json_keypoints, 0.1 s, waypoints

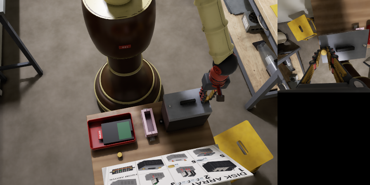R 557 319 219, -1 0 -100, -5 -100 0, 23. Base. Camera 978 -26 1260, -42 5 -90, 15 99 -2
{"arm": {"points": [557.6, 319.7, 338.5, 557.9, 340.8, 218.4, 555.6, 297.6, 218.6]}, "base": [0.0, 0.0, 0.000]}

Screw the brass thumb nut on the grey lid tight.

{"arm": {"points": [556.6, 320.5, 339.0, 570.5, 332.0, 218.8, 541.9, 306.5, 219.2]}, "base": [0.0, -0.8, 0.000]}
